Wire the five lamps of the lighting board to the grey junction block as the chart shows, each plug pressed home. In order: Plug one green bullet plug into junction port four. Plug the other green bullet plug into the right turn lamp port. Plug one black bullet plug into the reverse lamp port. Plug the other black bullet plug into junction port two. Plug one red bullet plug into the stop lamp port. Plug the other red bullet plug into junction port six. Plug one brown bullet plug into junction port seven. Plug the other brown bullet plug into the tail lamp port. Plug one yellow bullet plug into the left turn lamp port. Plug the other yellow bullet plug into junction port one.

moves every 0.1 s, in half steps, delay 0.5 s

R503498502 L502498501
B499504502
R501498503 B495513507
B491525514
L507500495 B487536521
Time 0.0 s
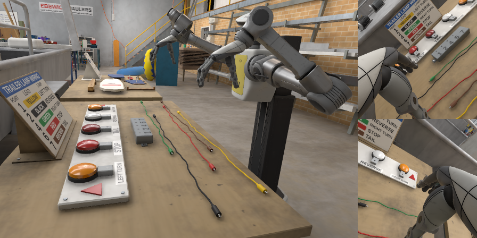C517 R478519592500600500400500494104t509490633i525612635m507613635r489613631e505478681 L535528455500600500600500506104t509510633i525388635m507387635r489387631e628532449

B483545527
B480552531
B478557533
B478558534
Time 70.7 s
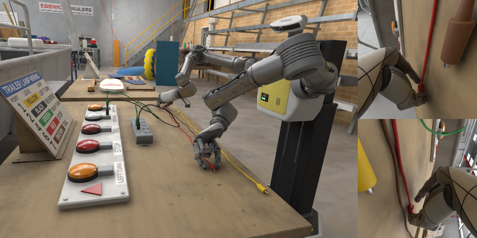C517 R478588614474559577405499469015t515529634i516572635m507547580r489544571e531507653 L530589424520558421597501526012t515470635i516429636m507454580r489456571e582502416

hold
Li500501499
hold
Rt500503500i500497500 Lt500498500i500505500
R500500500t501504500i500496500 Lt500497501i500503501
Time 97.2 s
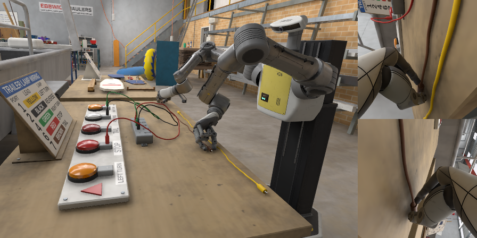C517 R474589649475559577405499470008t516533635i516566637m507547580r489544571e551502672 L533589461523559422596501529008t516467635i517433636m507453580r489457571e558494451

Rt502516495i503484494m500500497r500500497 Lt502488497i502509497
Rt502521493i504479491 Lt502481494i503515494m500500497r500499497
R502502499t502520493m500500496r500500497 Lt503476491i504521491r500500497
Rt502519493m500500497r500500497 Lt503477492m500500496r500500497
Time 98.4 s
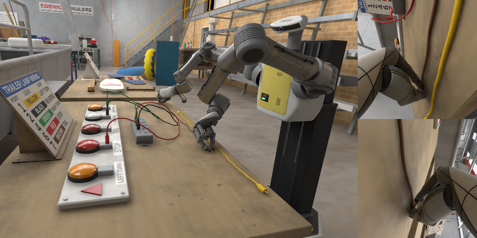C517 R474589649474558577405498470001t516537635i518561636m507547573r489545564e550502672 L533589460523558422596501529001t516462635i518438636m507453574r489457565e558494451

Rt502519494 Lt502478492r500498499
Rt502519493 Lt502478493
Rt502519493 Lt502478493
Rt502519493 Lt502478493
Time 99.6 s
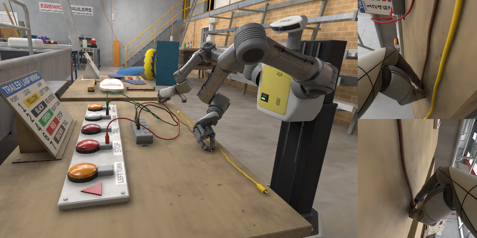C517 R474588649475559577405499470002t516537635i519561636m507548568r489546560e552501672 L532588460523559422596501529001t516462635i517438636m507451568r489453561e559493451

R518452434468506495500t502515496i502485495 L413462449525488522500t501487496i502514495r500500501
R519460435466506494500t503517495i503483494 L417470448526486524500t502485496i503515495
R519464437466506494500t502519494i503482493 L423472452526486524500t502483495i503517494
R520468439466506496500t503520493i504480492 L426474453526486526500t502481494i503518493
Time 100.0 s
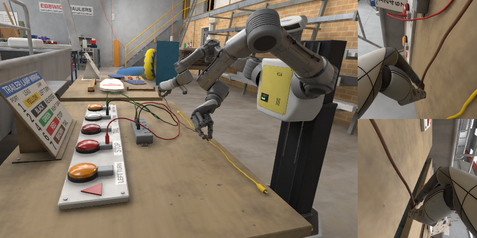C517 R476575644478569569404497472002t516536635i517561636m507548568r489546560e559496676 L525574457522569431593506536002t516463635i517438637m507452568r489453560e568482442

R520472441466504496500t503520493 L428476455527488527500t502479493i503520492
R519476443466504494500t503520493 L430478454527488527500t502478492i504522491
R517480443466506494500t503519493i500479491 L432478457526486526500t502478492
R517484443466506494500 L431478458526486524500t502478492
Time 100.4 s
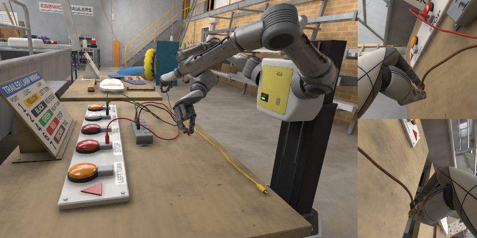C517 R480566630483584551403494477002t516537635i517561636m507548568r489546560e561493676 L506567447516584448587513548002t516463635i518438636m507452568r489453561e574482433

R517488443466506494500 L429478466526486524500t502478493
R519492443466506494500 L428480476527486527500t503479493
R519494443466506496500 L425482492526488526500t503479493
R519496443466504496500 L426486509526488526500t503478492
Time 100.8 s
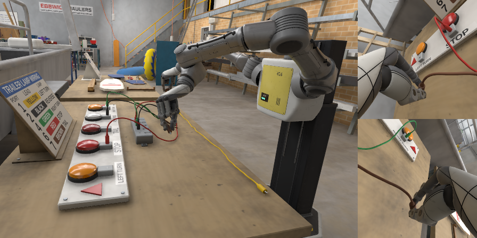C517 R483562617488595529402493483001t516537634i520561636m507548568r489546560e562492677 L490563438505594466578517560001t516462635i521439637m507452568r489453561e577486427

R519500443466504496500e493496494 L430490525526486526500
R520502441466506494500 L434492541526486526500
R520502439466506494500t503517494i503483493 L438496554525486526500
R522506440466506496500t503519494i503481492 L443502564528486525500
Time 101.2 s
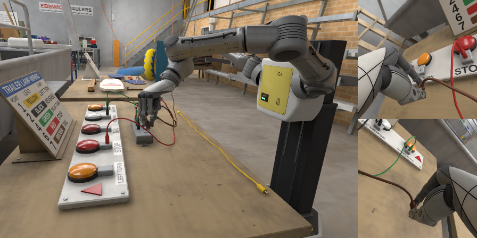C517 R487560603492600505401493489002t516537634i517561636m507548568r489546560e562492676 L473558434491599486569517571001t516462635i521439637m507452568r489453561e575492427

R523506438466504496500t503520493i503480492 L449508574528486525500
R523504432466504496500 L456516583526486525500t503477492
R524506428466506496500t503518494i503482493 L467524590524486524500t503477492
R524506426468506495500t503516495i503484494 L475528591522486523500t503477492
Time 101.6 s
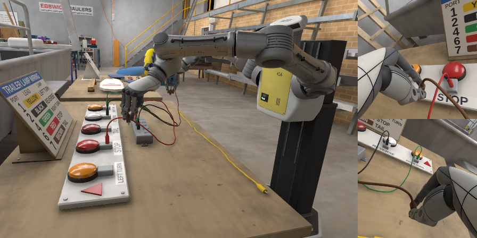C517 R490560591495599484400494494002t516537634i517561636m507548568r489546560e561492675 L459556441476597501559514580001t516462635i521439637m507452568r489453561e570496431

R524504428472504496500t503514496i502486495 L481528590521488521500t503477492
R520504439478502498500t503510498i502490497 L487526578514492515500t502480493i499519492
R516504453484502499500t503510498e470504476 L492520560508496509500t502486496i498513495r500500499
R513500470490502499500t503510497 L497512537t501488496i499512496
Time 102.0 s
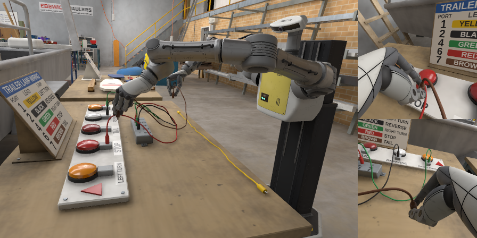C517 R495562576497591459400496499002t516537634i517561636m507548568r489546560e557493674 L448558458459590516548507588001t516462635i521439637m507452568r489453561e562501439

R508498486t503510497 L500504515t502488496
Lt502487496i502512496
R502498499 Lt501487496r500500501
hold
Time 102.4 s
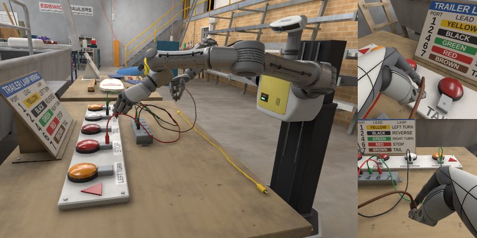C517 R499563560498581442400500503002t516536635i518561636m507548568r489546560e549495668 L442564478446581524540500591001t516462635i517438636m507452568r489453560e556506449

hold
hold
R503498497
hold
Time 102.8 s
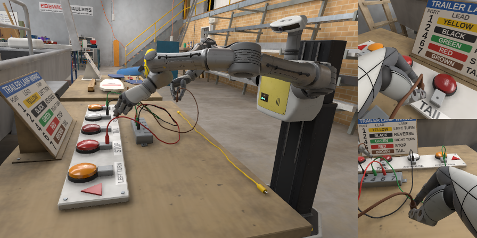C517 R500563558498580440400500503002t516536635i518561636m507548568r489546560e548495667 L442565480445580524540500591002t516463635i517438636m507452568r489453560e555507451

hold
Rt503510497
Rt503510497
Rt503510497
Rt503510497
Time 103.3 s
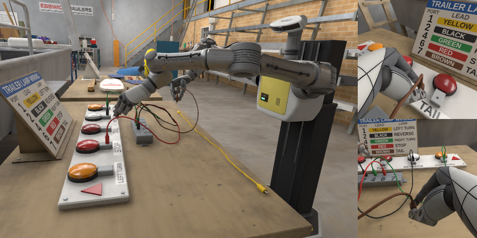C517 R500563558498580440400500503002t516536635i518561636m507548568r489546560e547495667 L442565480445580524540500591002t516463635i517438636m507452568r489453561e555507451

Rt503510497
Rt503510497
Rt503510497
Rt503510497
Rt504510497
Rt504510497
Rt504510497 L499498502t502485495i503515495
Rt504510498 L488502507t502483495i503516494
Rt504510498 L471506512t502483495i502517494
Rt504510497 L459510519498500499500t502483495
Rt504510497 L458516521496500499500t502481493i503518493
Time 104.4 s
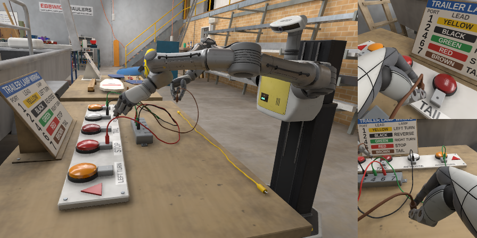C517 R500563558498580440400500503002t516536634i518561636m507548568r489546560e547495667 L442565480445580524540500591002t516463635i517438636m507452568r489453561e555507451

Rt504510497 L465524519t503478492i504521492
Rt504510497 L478530512t503475491i504524490
Rt504510497 L490528505t503472489i503527488
Rt504510497 L500522500t503472489i502528487
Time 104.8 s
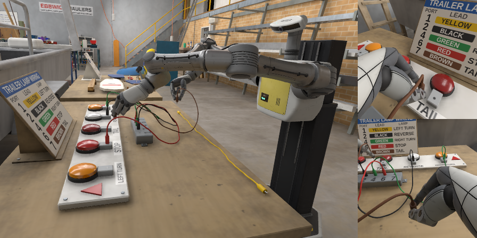C517 R500563558498580441400500503002t516536635i518561636m507548568r489546560e547495667 L437567482446581524541500591001t516462635i517438636m507452568r489453561e552511459

Rt504510497 L502516499500500500500t502480493i500520492r500500499
Rt504510498 L504512499500500500500t502484495i500516494
Rt504510498 L504508499t502483495
Rt504510497 L504506499t502481494i503518493
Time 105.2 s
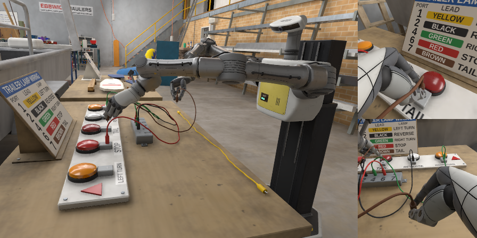C517 R500563558498580441400500503002t516536634i518561636m507548568r489546560e547495667 L430572486447582523541501591001t516462635i520438637m507452568r489453561e549516467

Rt504510497 L502508499t503478492i504521492
Rt504510497 L502508499t503475491i505524490
Rt504510497 Lt503472489i504527488
Rt504510497 Lt504470488i506529487
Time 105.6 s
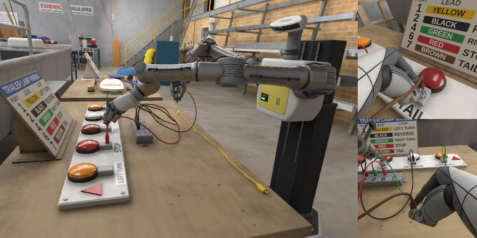C517 R500563558498580440400500503002t516536635i518561636m507548568r489546560e547495667 L430576486447582522541501591001t516462635i517438636m507452568r489453560e548519469

Rt504510497 Lt504468486i506531485
Rt504510498 Lt504468486
Rt504510498 L502506499t504468486
Rt504510497 L502510499t504468486
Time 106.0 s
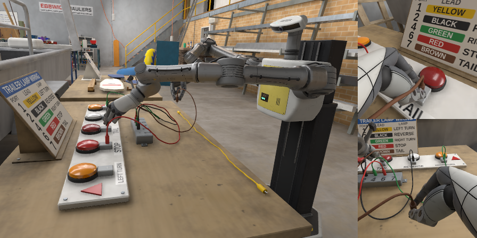C517 R500563558498580440400500503002t516536634i518561636m507548568r489546560e547495667 L430577486446581522541502591001t516462635i517438636m507452568r489453560e548519469

Rt504510497 L502512499t504468486
Rt504510497 L502514499t504468486
Rt504510497 L502514499t504468486
Rt504510497 L502516499t504469486
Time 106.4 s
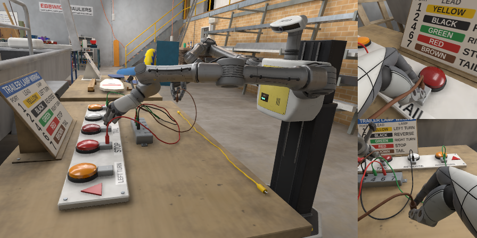C517 R500563558498580440400500503002t516536635i518561636m507548568r489546560e547495667 L430577486447581522541501591000t516462635i517439636m507452568r489453560e548520469

Rt504510497 Lt504469486
Rt504510497 Lt504469486
Rt504510498 L500512500t504469487
Rt504510498 L502512499t504468487
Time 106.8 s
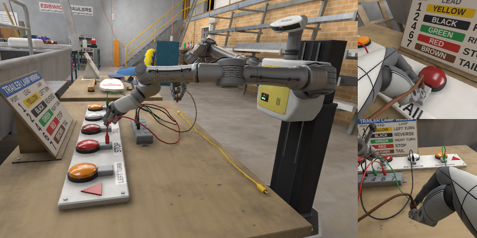C517 R500563558498580440400500503002t516536634i518561636m507548568r489546560e547495667 L430577486446581523541502591000t517461635i518438636m507452568r489453560e548520469

Rt504510497 Lt504468487
Rt504510497 Lt504468486
Rt504510497 Lt504468486
Rt504510497 Lt504468486
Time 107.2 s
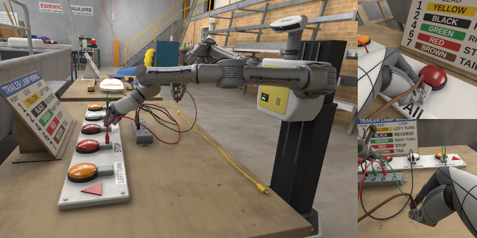C517 R500563558498580440400500503002t516536634i518561636m507548568r489546560e547495667 L430579486446581523541501591000t516462635i518439636m507452568r489453560e548521469

Rt504510497 Lt504468486
Rt504510497 Lt504468486
Rt504510498 Lt504468486
Rt504510498 Lt504468486
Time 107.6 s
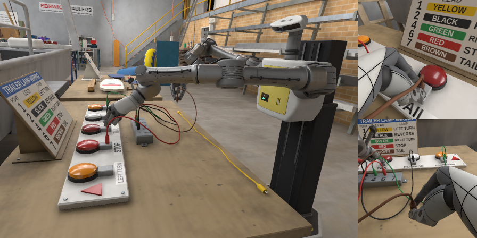C517 R500563558498580440400500503002t516536634i518561636m507548568r489546560e547495667 L430579486446581523541502591000t516462635i518439636m507452568r489453560e548521469

Rt504510497 Lt504469487
R494496492t504510497 L502506499t503476491i504523490m500500502r500501502
R486492485t504510497 L502498499t501493496i501506496m499501508r500502505
R477486479t504510497 Lt499506499i500493499m500501506r500503510
R472482475t504510497 L502496499t499507500i499491500m500501508r500502509
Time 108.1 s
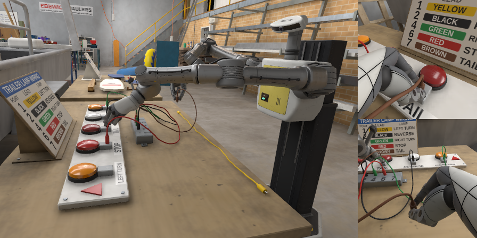C517 R500563558498580440400500503002t516536635i518561636m507548568r489546560e547495667 L430579486446581523541502591000t516462635i518439636m507452568r489453560e548521469

R471480472500504500500t504510497 L512482495t499507500i499490500m500500506
R471480472499508502500t504510498 L523464492i499495500m500501504
R469480470499514502500t504510498 L529444488i500499500m500500502
R467480469500518500500t504510497 L531430488499500498500t500500501
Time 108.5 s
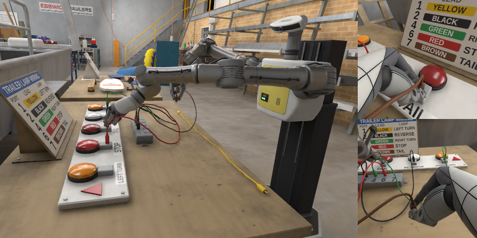C517 R498562556498580441400500503002t516536634i518561636m507548568r489546560e545495664 L430579486447582522541501591002t516463634i517438635m507453573r489455564e548520469

R468480467500522500500t504511497i501488496 L539424480497502495500t500499500
R469482470499524502500t504511497e466490446 L550426471493504494500t500499500
R471484471501524502500t505513496i502487495 L565444459492506493500
R473488471502524501500t505515495i503485494 L578464450492506491500
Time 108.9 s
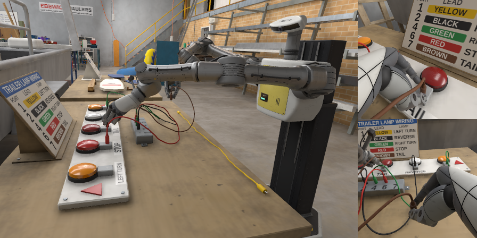C517 R490558551496580441400500507002t516536635i518561636m507548568r489546560e539494658 L432574485446581522540502591013t515470634i516428635m507453580r489457571e550514463

R471492471500524500500t505517495i503483494 L581480445491506489500
R473496471499524502500t505518494i503482493 L581488445491506489500
R473500473501524502500t505516495i503483493 L583492446491506489500
R473504473502524501500t505514496i502485494 L584492444489506488500
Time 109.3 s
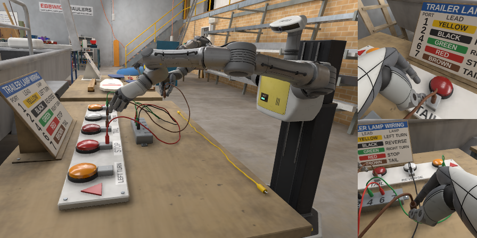C517 R482555544486580442403500523002t516536635i517561636m507548568r489546560e533492648 L441559480449583520542504591012t515469634i517429635m507453580r489457571e556502451

R474510474500524500500t505516495i502483493 L584490444489506488500
R474516474499524502500t505518494i502482492 L584492444489506486500
R474524476501524502500t505517495i503484494 L584492444491506487500
R476530476502524501500t505518494i503482493 L582492443491506489500
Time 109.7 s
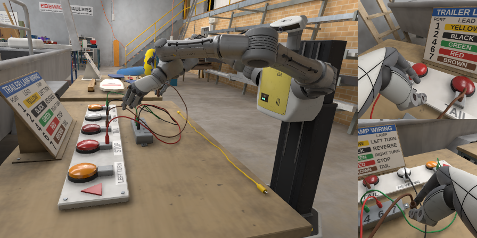C517 R475554538476580445408500540002t516537634i518561636m507548568r489546560e526492636 L459555468455588516546508588012t515469634i517429635m507453580r489457571e567494435

R479530479500520500500t505516495i503484494 L581492445490504491500
R482528482499518502500t505514496i503485495 L578492448492504491500
R485522487499514502500t504509498i501490497 L568492455494504492500
R489516488500508500500t504510497i501489496 L555494464496502493500
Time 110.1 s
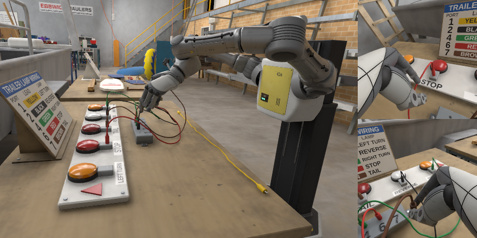C517 R469557533467580450417500556002t516536634i517560636m507548568r489546560e521494624 L476554456462592511551511585012t515469634i517429635m507453580r489457571e581489422

R493510494500504500500t504510497i501490496 L533496481
Rt501511497 L512498493499500498500
Rt501511497
hold
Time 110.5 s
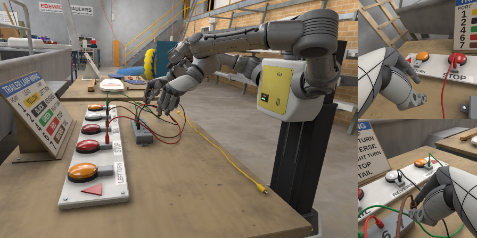C517 R464563529461580455425500566002t516537634i518561636m507548568r489546560e518498615 L491553445467594507554513583012t515469634i517429635m507453580r489457571e592486415

hold
hold
R501496502 L501496502
L501496504
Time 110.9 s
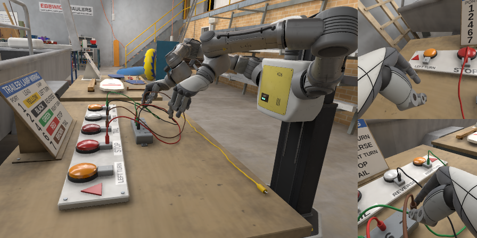C517 R462565527459580457428500569002t516536635i517561636m507548568r489546560e517500611 L499553440470595505555513582012t515469634i517429635m507453580r489457571e599486411

hold
R501498502
hold
hold
R492502491t501512496i502488496
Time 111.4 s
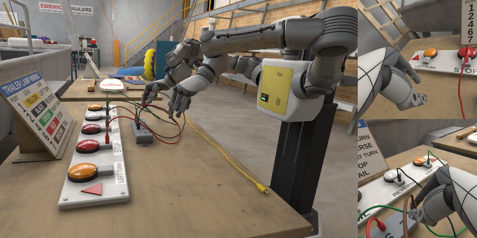C517 R462565527459580457428500569002t516536635i517561636m507548568r489546560e517499612 L499552440470595505555513582012t515469634i517429635m507453580r489457571e599486411

R481508480502500501500t501515495i502486495
R472512469t502515496i503485495
R466514467502500501500t502516495i503483494
R471522471502500501500t502516495
R481530480t502519494i503481493
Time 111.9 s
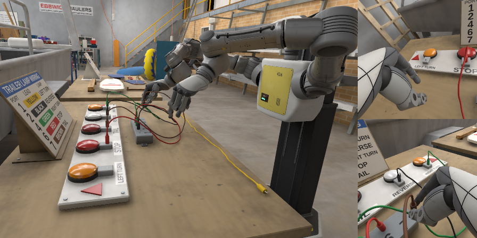C517 R461565527459580457428500569002t516536635i517561636m507548568r489546560e517500611 L499552440470595505555513582012t515469634i517429635m507453580r489457571e598486411

R491530489t502522492i503478491
R499524498t502520493i503480492
R502516501t502515495i497486494
R501512502t501514496
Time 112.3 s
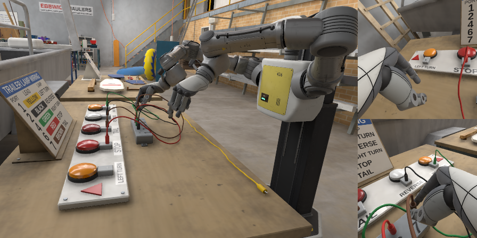C517 R454569520459581459428499569002t516536635i518561636m507548568r489546560e515504602 L499552440470595505555513582012t515469634i517429635m507453580r489457571e598486411

R501508502t501514496
R503506503t501515496
R503506503t502515495
R501506502t502515495
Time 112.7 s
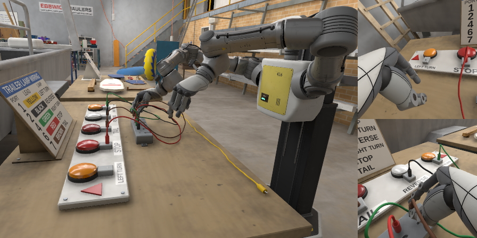C517 R453575518459581459428499569001t516537634i524560636m507548568r489546560e515507600 L499552440470595505555513582012t515469634i517429635m507453580r489457571e598486411

Rt502518494i502482493 L501498502
Rt502521493i502479492
Rt503524492i503477490
Rt503526490i504474488
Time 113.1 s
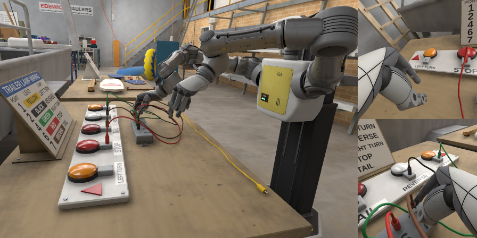C517 R453577518459581458428499569002t516536635i519560636m507548568r489546560e514508600 L499552440470595505555513582012t515469634i517429635m507453580r489457571e598486411

Rt503529488i505472486
Rt504530488i506470486
R502508501t503530488
R502512501t504530488
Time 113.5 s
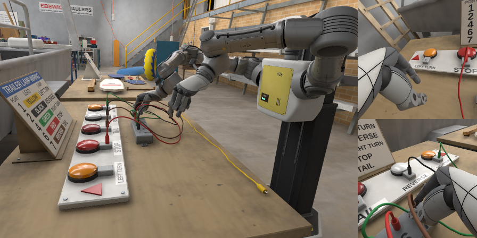C517 R453577518459581458428499569001t516537634i517560636m507548568r489546560e514508600 L499552440470595505555513582012t515469634i517429635m507453580r489457571e598486411

R501514502t504531487
R499514502t504531487i506470485
R500514500t504531487
R500516500t504530487
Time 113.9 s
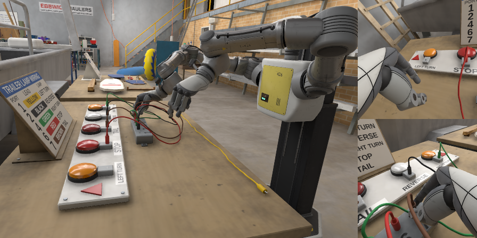C517 R453577518459581458428499569001t516537635i518560636m507548568r489546560e514509600 L499552440470595505555513582012t515469634i517429635m507453580r489457571e598486411

Rt504530487
R501516502t504530488
R500514500t504530488
R502512501t504530488
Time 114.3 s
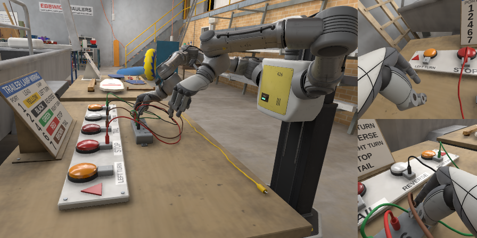C517 R453578518458581458428499569001t516537634i517560636m507548568r489546560e514509599 L499552440470595505555513582012t515469634i517429635m507453580r489457571e598486411

Rt504530487
Rt504530487
Rt504530488
Rt504530488
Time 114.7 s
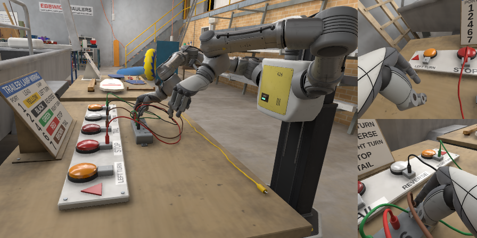C517 R453579518458581458428499569001t516537634i517560636m507548568r489546560e514510599 L499552440470595505555513582012t515469634i517429635m507453580r489457571e598486411

Rt504530488i506470486 L502500501
R500506500t502522492i504479491m500500502r500499503 L510500495497502497500
R500500500t500506497i501497497m500499508r500499506 L518502489495504496500
R502500501t499495500i499509499m500499507r500498509 L526504483492504493500e514492496
R501496502t499493500i499510499m499499509r500498508 L534504479488506490500
R509482511t499493500i499510500 L542504477487508488500
R518464518t499494500i499504500 L545506476485508487500
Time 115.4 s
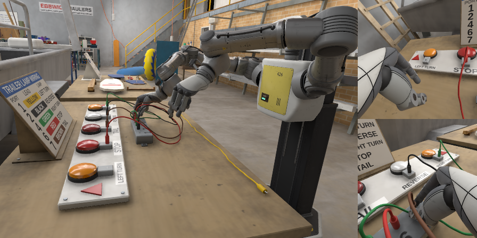C517 R453579518458581458428499569001t516537634i517560636m507548568r489546560e514510599 L500552440470595505555513582012t515469634i517429635m507453580r489457571e599486411

R521446521502500501500t500499500 L543506475484508485500
R521434519507496498500i500499500 L540506477482510484500
R521432521518492495500 L538506478482510484500
R524438526525488493500t500501500 L537506480484508485500
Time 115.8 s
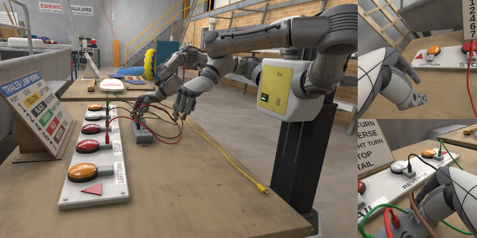C517 R453579518459581459428499569009t516532634i517569635m507547578r489544570e514508600 L506554435476597499560516579012t515469634i517429635m507453580r489457571e604484409

R531456534529484492500 L535506479484508485500
R537472544531484493500 L533506481482510484500
R539488545532484491500 L533506481482510484500
R535494544532484491500 L533506481484508485500
